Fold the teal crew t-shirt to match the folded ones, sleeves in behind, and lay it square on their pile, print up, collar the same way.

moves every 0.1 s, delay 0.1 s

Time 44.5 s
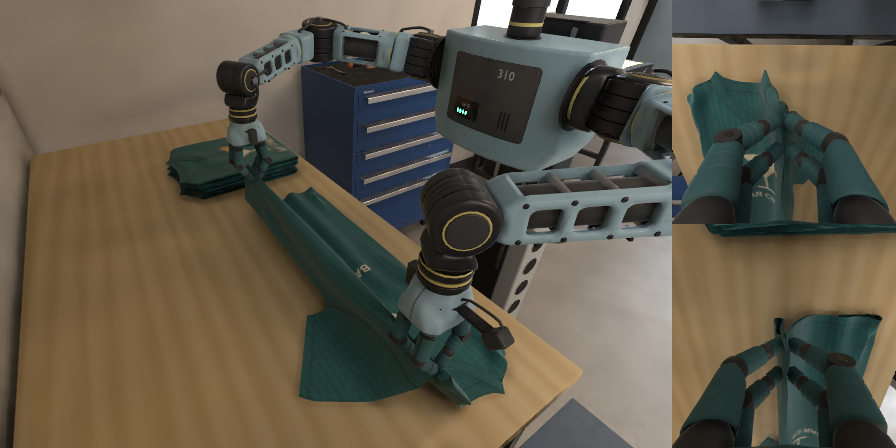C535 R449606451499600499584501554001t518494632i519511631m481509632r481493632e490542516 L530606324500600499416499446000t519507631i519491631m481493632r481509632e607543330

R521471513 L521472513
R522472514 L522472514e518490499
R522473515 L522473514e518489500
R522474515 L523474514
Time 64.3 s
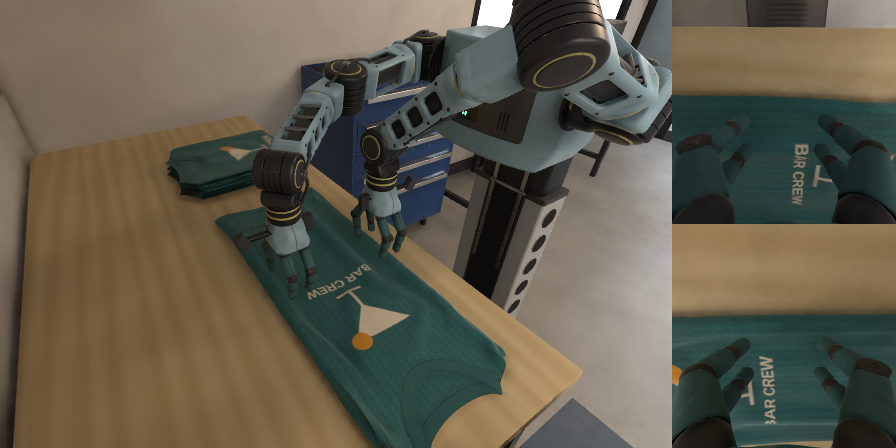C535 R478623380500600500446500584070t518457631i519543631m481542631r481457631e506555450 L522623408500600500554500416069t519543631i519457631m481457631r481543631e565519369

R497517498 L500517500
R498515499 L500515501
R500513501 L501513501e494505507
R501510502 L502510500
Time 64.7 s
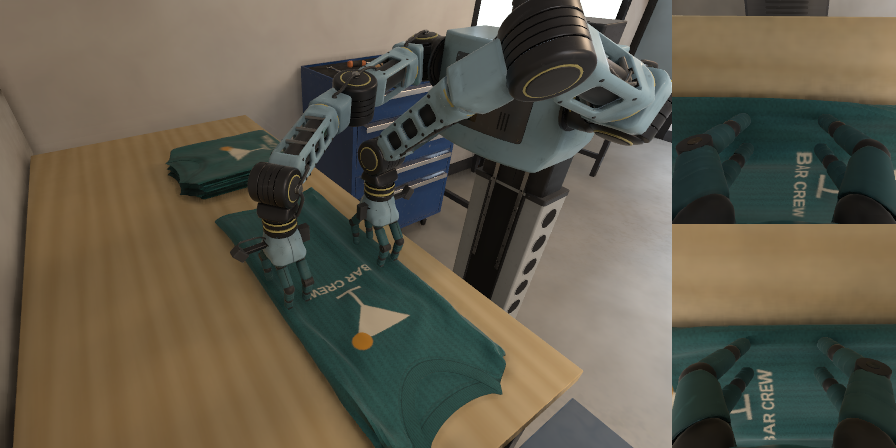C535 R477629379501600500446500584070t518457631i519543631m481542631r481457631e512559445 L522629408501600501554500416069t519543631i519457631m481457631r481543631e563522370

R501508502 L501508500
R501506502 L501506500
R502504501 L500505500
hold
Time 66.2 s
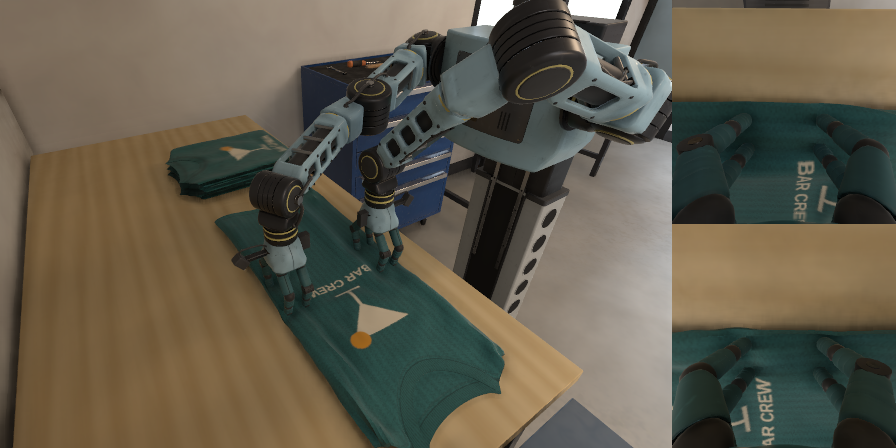C535 R477633379500600500446500584066t519459631i519541631m481541631r481459631e517562442 L522633408500600500554500416064t519540631i519459631m481459631r481541631e561523372

Rt500505500i500495500m500495500r500505500 Lt500495500i500505500m500505500r500495500
Rt500505500i500495500m500495500r500505500 Lt500495500i500505500m500505500r500495500
Rt500505500i500495500m500495500r500505500 L500502500t500495500i500505500m500505500r500495500
Rt500505500i500495500m500495500r500505500 Lt500495500i500505500m500505500r500495500
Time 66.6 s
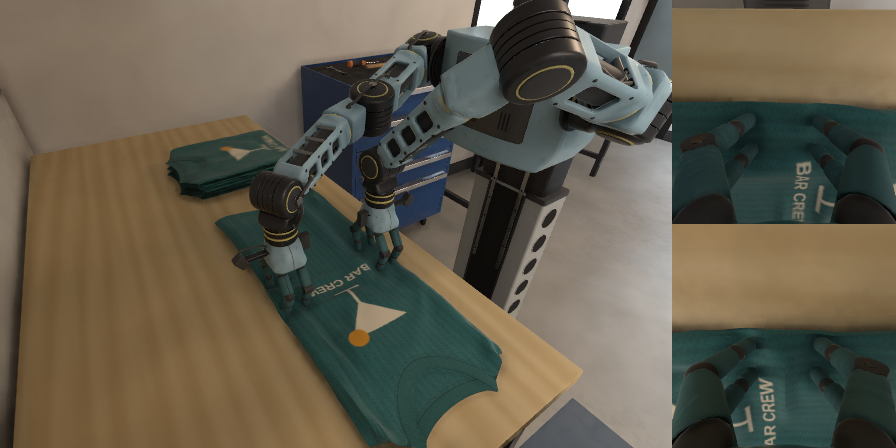C535 R477633378500600500446500584059t519463631i519539631m481537631r481462631e519562441 L522633408500600500554500416057t519536631i519463631m481462631r481538631e562523372

Rt500505500i500495500m500495500r500505500 Lt500495500i500505500m500505500r500495500
Rt500505500i500500501m500495500r500505500 Lt500495500i500500501m500500501r500495500
Rt500505500i500501500m500495500r500505500 Lt500495500i500499500m500499500r500495500
Rt500505500m500495500r500505500 Lt500495500r500495500
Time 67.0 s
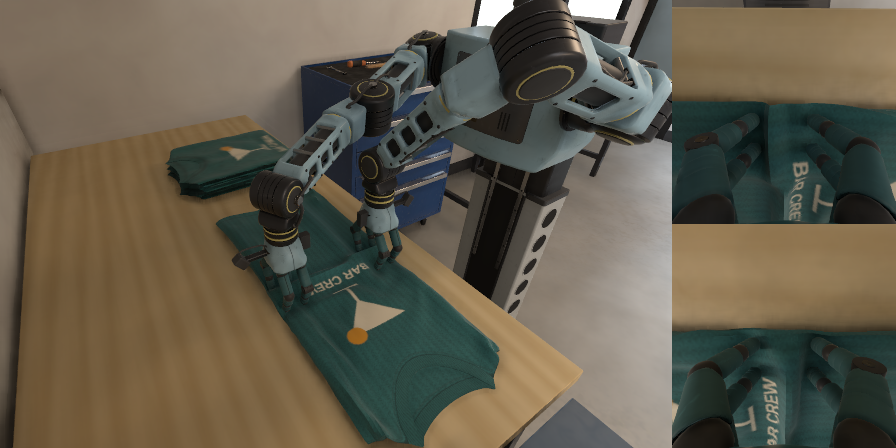C535 R477633379500600500446500584051t519468631i519536631m481533631r481467631e519562441 L522633408500600500554500416048t519531631i519467631m481466631r481533631e562523372

Rt500505500m500495500r500505500 Lt500495500r500501500
Rt500505500m500495500r500505500 Lt500495500
Rt500505500m500495500r500505500 Lt500495500
Rt500505500m500495500r500505500 Lt500495500
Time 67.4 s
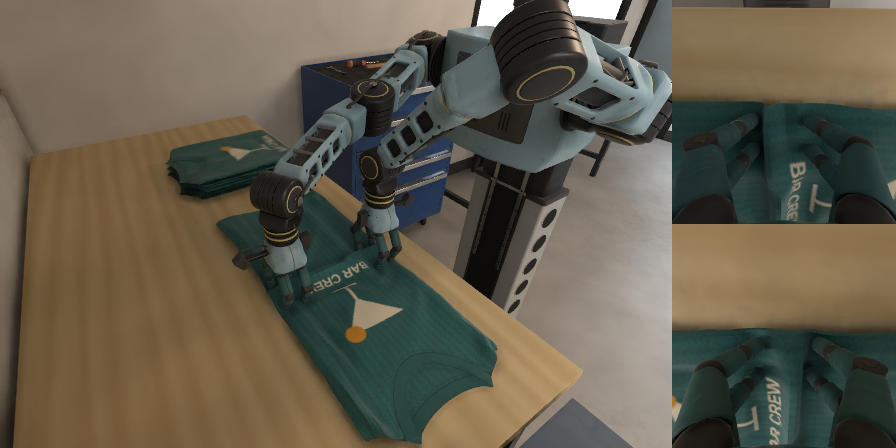C535 R477633378500600500446500584048t519473631i519537631m481530631r481471631e519562441 L522633408500600500554500416045t519527631i519465631m481465631r481531631e562523371

Rt500505500m500494500r500505500 Lt500495500
Rt500506500r500505500 Lt500495500
Rt500506500m500494500r500505500 Lt500495500
Rt500506500m500494500r500505500 Lt500495500
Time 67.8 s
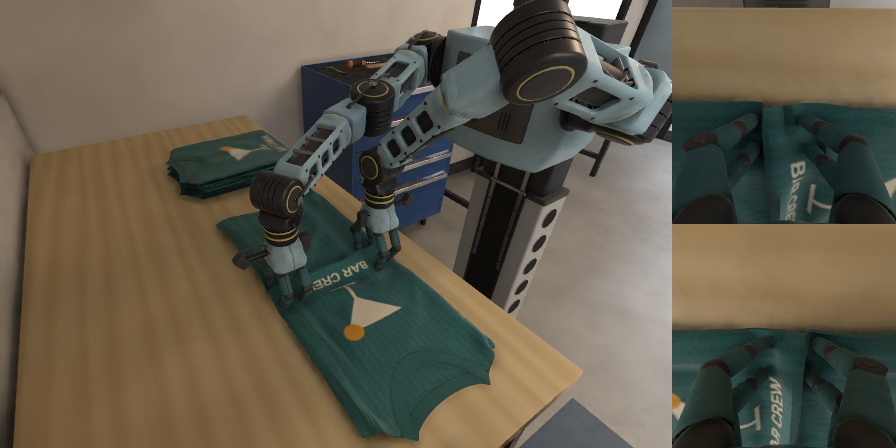C535 R477633378500600500446500584043t519478631i519536631m481527632r481475631e519562441 L522633408500600500554500416041t519523631i519466631m481465631r481531631e562523371

Rt500506500m500494500r500505500 Lt500494499
Rt500506500m500493500r500505500
Rt500506500m500493499r500505500 Lt500494499
Rt500506500m500492499r500506500 Lt500495500
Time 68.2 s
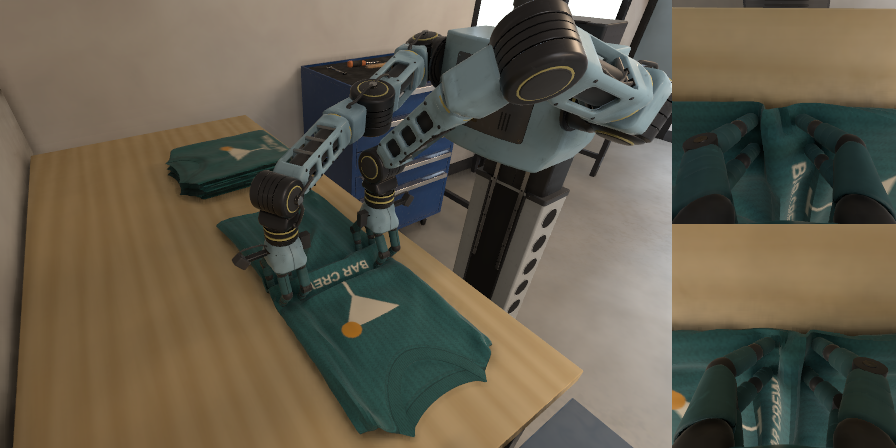C535 R477632379500600500446500584037t519484632i519536631m481525632r481480631e519562441 L522633408500600500554500416037t518519631i519466631m481465631r481531631e562524371

Rt500507500m500492499r500506500
Rt500507499r500506499 Lt500496500
Rt500507499m500493499r500506499 Lt500495500
Rt500507499m500493499r500506499 Lt500495500
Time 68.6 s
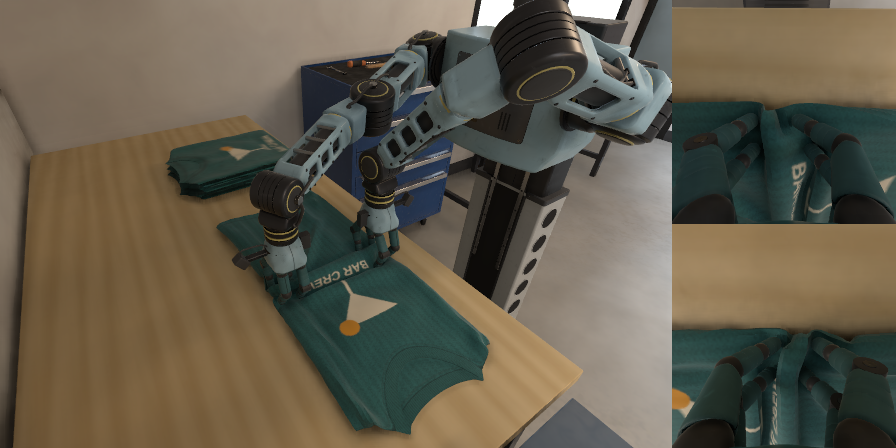C535 R477632378500600500446500584030t519491632i519536631m481521632r481485631e519562441 L522633408500600500554500416033t518515631i519465631m481465631r481531630e562523371

Rm500498499r500505500 Lt500495500
Rt500505500r500505500 Lt500492496i500514498m500514498r500487498
Rt500504500r500505500 Lt500483491i500530492m500530492r500471492
Rr500506500 Lt500476485i500542482m500542483r500460482
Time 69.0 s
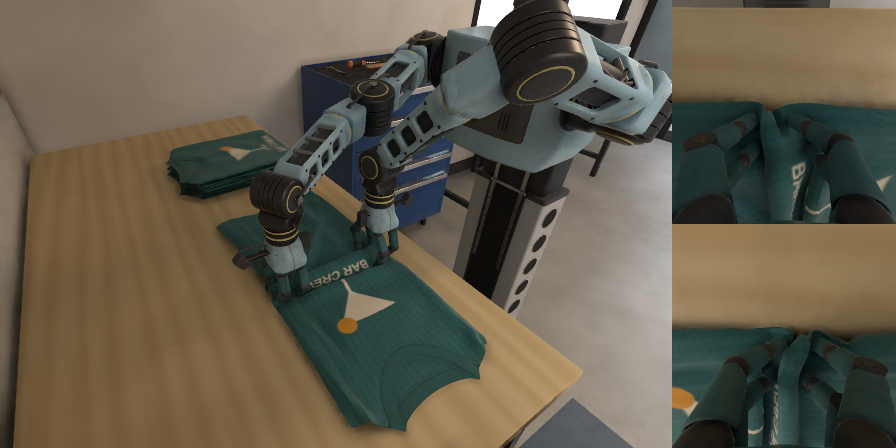C535 R477632379500600500446500584024t519496631i519536631m481521632r481489631e519562441 L522633408500600500554500416027t518510631i519467631m481467631r481529630e562524371

Rm500499500r500506500 Lt500480489i500534484m500534485r500467484
Rr500506500 Lt500481490i500530485m500523489r500479489
Rr500507500 Lr500481490
Ri500499501r500503499 Lt500481489m500523488
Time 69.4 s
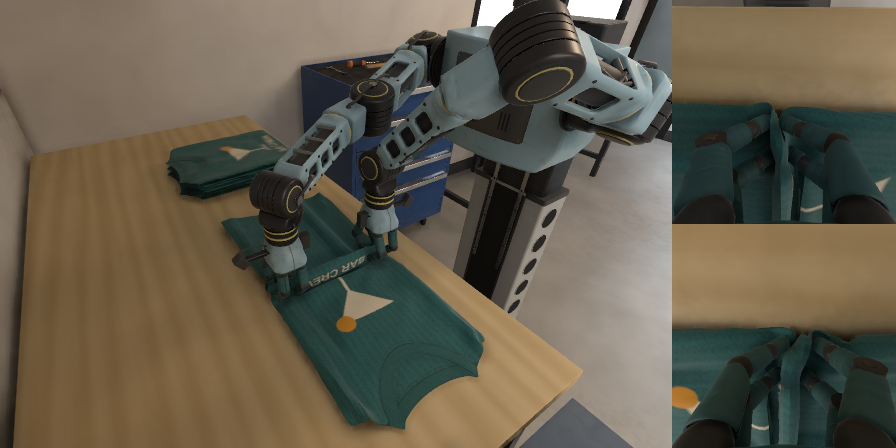C535 R477632378500600500446500584022t519499631i519537631m481522632r481493632e519562441 L522633408500600500554500416004t518502627i519481628m481487626r481507625e562524371

Rt500510495i500484498m500484495r500515492 Lt500480489i500531484m500524487r500480488
Rt500519488i500469492m500470486r500527481 Li500532484
Rt500524483i500459484m500460477r500535472 Lr500479488
Rt500519486r500533474 Lt500480488i500533483m500525487
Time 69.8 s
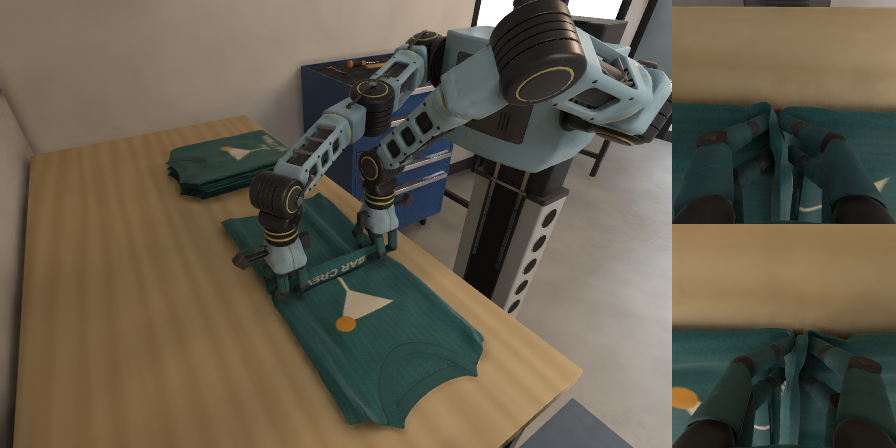C535 R477633379500600501446500584008t519505629i519528630m481519631r481498630e519562441 L522633408500600501554500416004t518501628i519481629m481487627r481507625e562524371

Lt500479487
Ri500467486 Li500534482m500526486r500479487
Lr500478487
Lt500479487
hold
Li500534481r500478486
Lt500478486m500527485
hold
hold
Li500535481
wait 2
R501501502 L501500501
R501497502e499497501 L501497501e499496502
R501492502e499491501 L501491501e499491502
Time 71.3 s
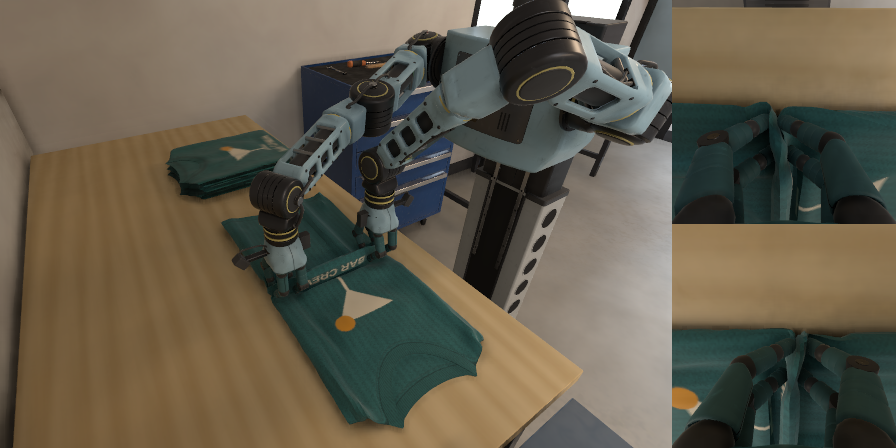C535 R477633379500600501446499584005t519505628i519526630m481518630r481498630e519562441 L522633408500600501554500416004t518500629i519480630m481487628r481507626e562523371

R501485502e499484501 L500485501e498484502
R502478502e499478501 L501478501r500477486e499479501
R502471502e500474500 L501472501e500475500
R503467503e500472500 L501468501e501472498
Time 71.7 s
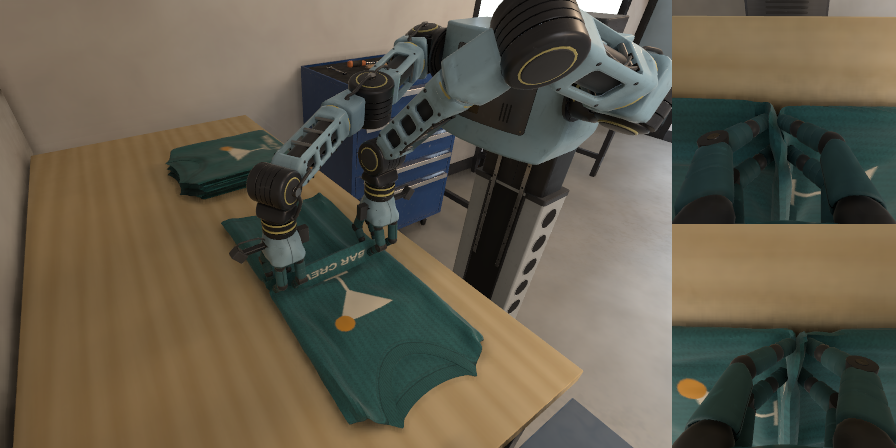C535 R476627378500600501446500584004t519505628i519526630m481518630r481498630e519558441 L522627408500600501554500416004t518500629i519480630m481487628r481507626e561519372

R502466503e500471499 L501466500e502471498
R502468503e500471500 L501469500m500527484e500472499
R502469503e500471500 L501470501e500472499
R503470503e499472501 L501471501e499473500
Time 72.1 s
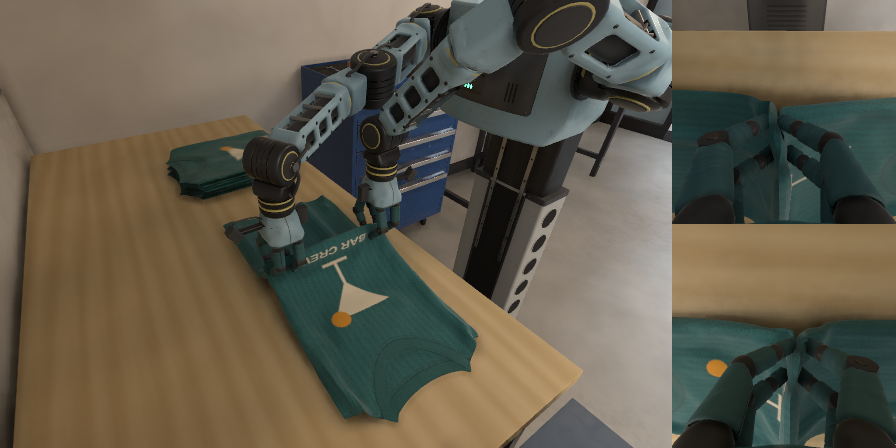C535 R476618378500600501446500584004t519505628i519526630m481518630r481498630e519548440 L522618408500600500554500416004t518500629i519480630m481487628r481507627e562508372

R503470503e499472501 L501471501e499473500
R502469503e499471501 L501470501e500472499
R502469503e499472500 L501470501e500473499
R502469503e499472500 L501470501e500473499
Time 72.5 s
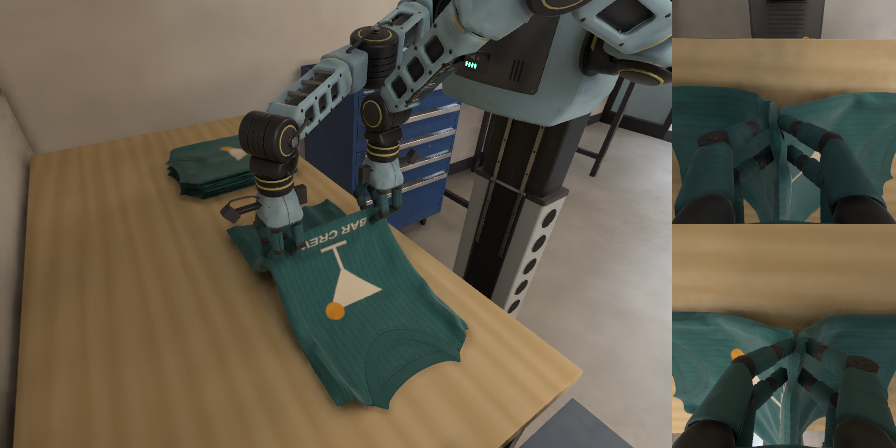C535 R476607378500600501446500584004t519505628i519526630m481518630r481498630e519538440 L522606408500600501554500416004t518500629i519480630m481487628r481507627e562498372

R503470503e499472501 L501471500e500473499
R503471503e499472501 L501472500e499473500
R502470504e499472501 L501471501e500473500
R502470504e499472500 L501470501e500473500
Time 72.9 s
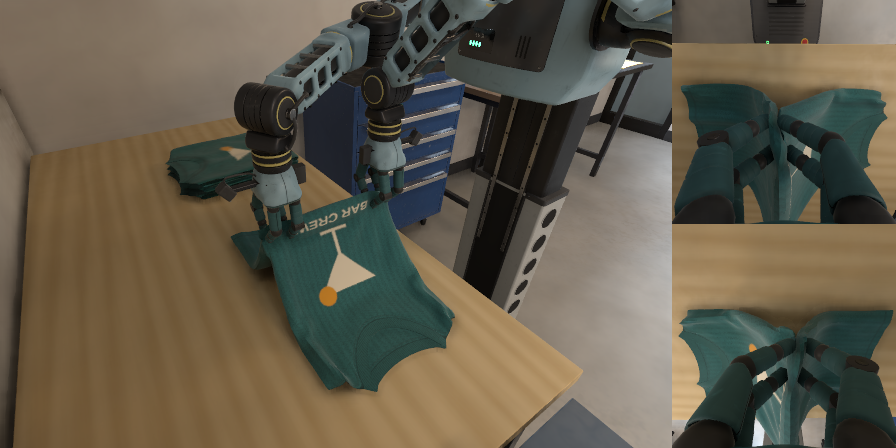C535 R476597378500600501446500584004t519505628i519526630m481518630r481498630e519528440 L522597408500600501554500416004t518500629i519480630m481487628r481507627e562488372

R502470503e499472500 L501470501e500473499
R503470503e499472500 L501471501e500473499
R503470503e499472500 L501471501e500473499
R503470503e499472500 L501471501e499473500
